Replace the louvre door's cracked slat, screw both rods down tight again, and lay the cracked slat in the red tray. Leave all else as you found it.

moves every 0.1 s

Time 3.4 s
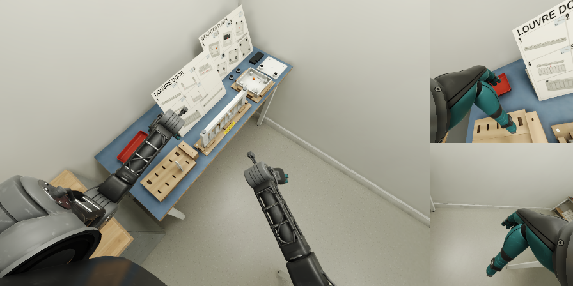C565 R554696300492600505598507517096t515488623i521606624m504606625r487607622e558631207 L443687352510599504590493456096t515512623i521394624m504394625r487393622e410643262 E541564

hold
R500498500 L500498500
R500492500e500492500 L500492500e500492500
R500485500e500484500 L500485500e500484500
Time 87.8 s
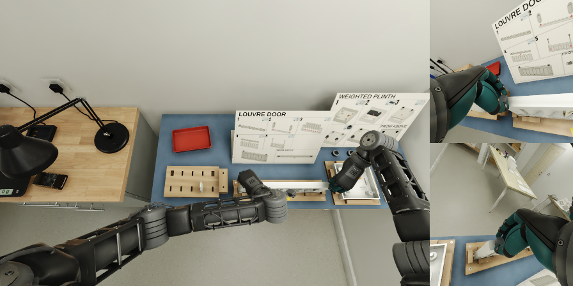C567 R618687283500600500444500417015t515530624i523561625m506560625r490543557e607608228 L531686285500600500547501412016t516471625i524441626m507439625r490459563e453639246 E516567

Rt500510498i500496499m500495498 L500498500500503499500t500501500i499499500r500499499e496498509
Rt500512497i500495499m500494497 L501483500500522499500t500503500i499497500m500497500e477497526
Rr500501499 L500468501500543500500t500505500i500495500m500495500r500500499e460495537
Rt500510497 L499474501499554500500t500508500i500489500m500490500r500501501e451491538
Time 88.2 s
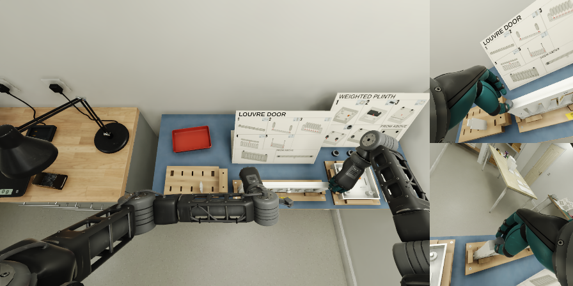C567 R618687283500600500444500417014t515531624i524561625m506560625r490543557e607608228 L532679285500600501517501401022t516474625i523438626m506437625r490459562e444638255 E516567

Rt500509498i499496499 L500490499499557500500t500504500i500491500r500501503e449489531
Rt500508498i499497499m500495498 L500499499499558500500t499501500i500495500m500495500r500501504e451485528
Rt500507498 L500500500499558500500
Rt500507498i499498499m500496499r500499501 L500499501499558499500
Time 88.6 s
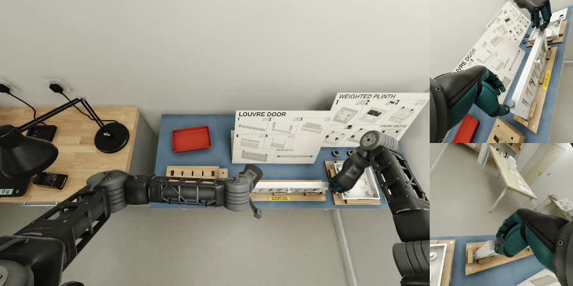C567 R618687283500600500444500417015t514530624i524561625m506560625r490543556e607608228 L532677285499600500429499430033t515478625i523430626m506429626r490460565e424631268 E516567

Rt500506498 L500499500499557499500t500499500e474465538
Rt500507498r500499502 L500499500499552499500
Rt500508498i500497499 L500499502499546499500
Rt500511497i500496499m500495497r499500500 L501499501499543499500
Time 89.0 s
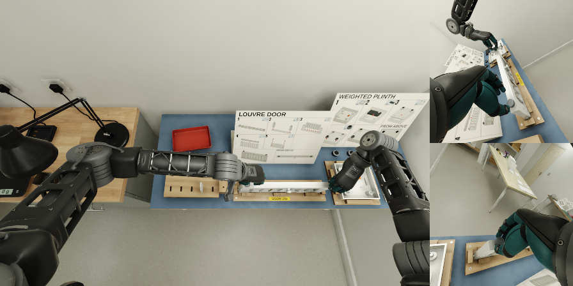C567 R618687283500600500444500417015t514530624i524561625m506560626r490542558e607608228 L531677284499600501400499497033t515477625i523430626m506429626r490460566e418617283 E516567

Rm500494497r500501499 L501499501499541499500
Ri499496499 L501500502499540499500
L501500501499541500500
Rr500500499 L501500500499543500500
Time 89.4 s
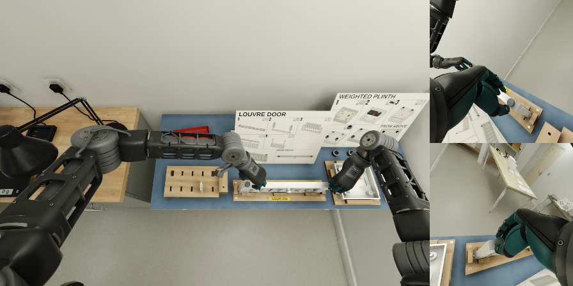C567 R618687283500600500444500417015t514531624i524561625m507560625r490543557e607608228 L531677285499600501412499548033t515477625i523430626m506429626r490460566e425608291 E516567

L502499500499546500500
L501500500499550500500
L501500500500555500500
L501500499500557500500
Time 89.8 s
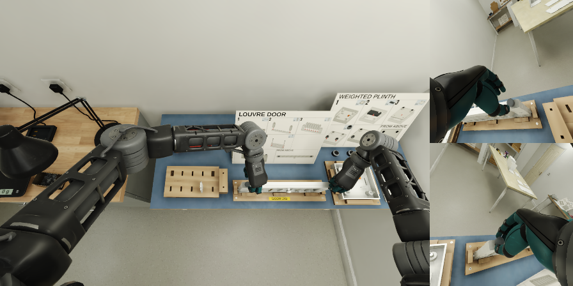C567 R618687283500600500444500417015t514531624i524561625m507560625r490543556e607608228 L532677285501600500478500597033t515477625i523430626m506429626r490460566e443607291 E516567

L501500499500558500500
L500500500500557501500e556484487
L500500500501555501500
L500501500501548501500
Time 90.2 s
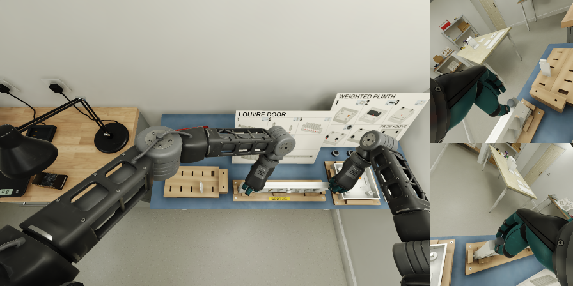C567 R618687283500600500444500417015t514531624i524561625m507560625r490543556e607608228 L532677284501600499556500583033t515477625i523430626m506429626r490460566e466601286 E516567

L500504500501540501500
L500506501501532501500e516503486
L500508501501524500500e510506489
L500510499501514500500
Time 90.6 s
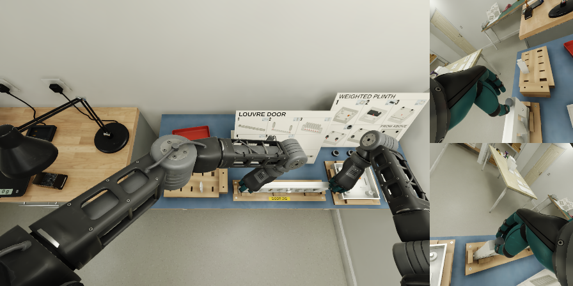C567 R618687283500600500444500417015t514531624i524561625m507560625r490543556e607608228 L532680284500600499586500552033t515477625i523430626m506429626r490460566e474601280 E516567

L500510500
L500507500
hold
hold
hold
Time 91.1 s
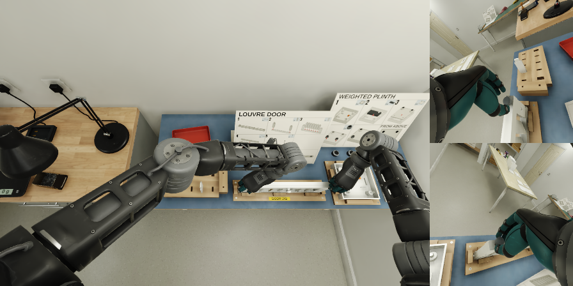C567 R618687283500600500444500417015t514531624i524561625m507560625r490543556e607608228 L532682284500600500586500550033t515477625i523430626m506429626r490460566e475602279 E516567

Rt501511497 L500507500
L500514500e504511490
L500515500
L500512500
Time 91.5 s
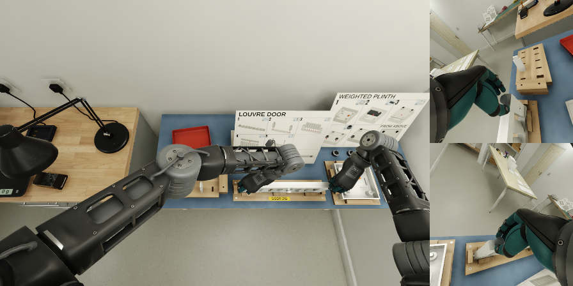C567 R618687283500600500444500417015t514531624i524561625m507560625r490543556e607608228 L532687284500600500586500550033t515477625i523430626m506429626r490460566e476605276 E516567

L500506501
L500502500
hold
hold
Lt500494500i500506500m500506500
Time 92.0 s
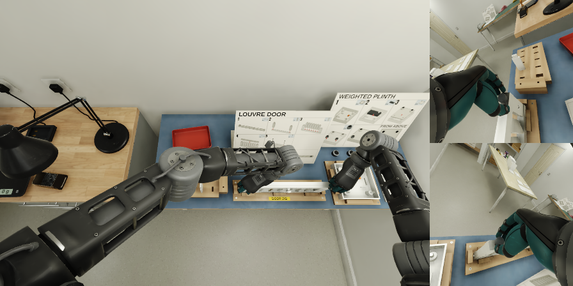C567 R618687283500600500444500417015t515531624i524561625m507560625r490543556e607608228 L532688285500600500586500550032t515477625i523430626m506429626r490460566e477606274 E516567

L500501500500499500500
L500501500500498500500t500494500i500506500m500506500
L500500499500498500500t500494500i500505500m500506500
L500499500500497500500t500495499i500504499m500503499
